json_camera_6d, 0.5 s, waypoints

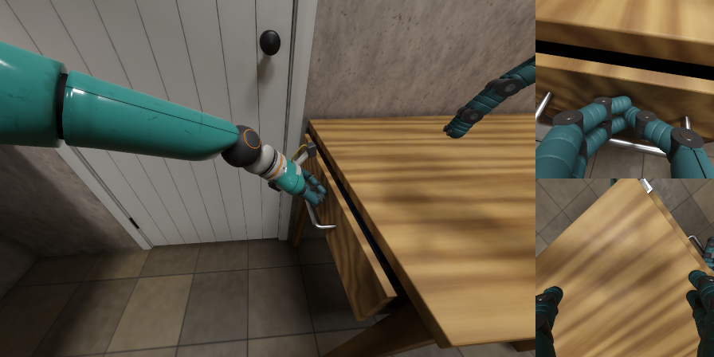R 314 -45 205, -7 83 55, -84 -34 41, 126, tips 0 -75 145, 12 74 146, -12 74 146. L 125 39 438, 73 40 55, 21 63 -74, 0, tips 0 6 144, 12 -2 144, -12 -3 146. Base. Head -3 40. Camera 1050, 0 -76 -64
{"right": {"position": [0.314, -0.045, 0.205], "rotation": [-0.531, 0.436, -0.726, -0.844, -0.344, 0.411], "gripper": 0.126, "thumb": [0.000, -0.075, 0.145], "index": [0.012, 0.074, 0.146], "middle": [-0.012, 0.074, 0.146]}, "left": {"position": [0.125, 0.039, 0.438], "rotation": [0.646, -0.663, -0.378, 0.214, 0.633, -0.744], "gripper": 0.000, "thumb": [0.000, 0.006, 0.144], "index": [0.012, -0.002, 0.144], "middle": [-0.012, -0.003, 0.146]}, "base": [0.000, 0.000, 0.000], "head": [-0.050, 0.700]}

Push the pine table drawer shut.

{"right": {"position": [0.315, -0.045, 0.206], "rotation": [-0.531, 0.435, -0.727, -0.844, -0.344, 0.411], "gripper": 0.126, "thumb": [0.000, -0.076, 0.145], "index": [0.012, 0.074, 0.146], "middle": [-0.012, 0.073, 0.146]}, "left": {"position": [0.137, 0.038, 0.437], "rotation": [0.645, -0.663, -0.379, 0.212, 0.632, -0.745], "gripper": 0.000, "thumb": [0.000, 0.006, 0.143], "index": [0.012, -0.006, 0.146], "middle": [-0.012, -0.003, 0.146]}, "base": [0.000, 0.000, 0.001], "head": [-0.052, 0.700]}
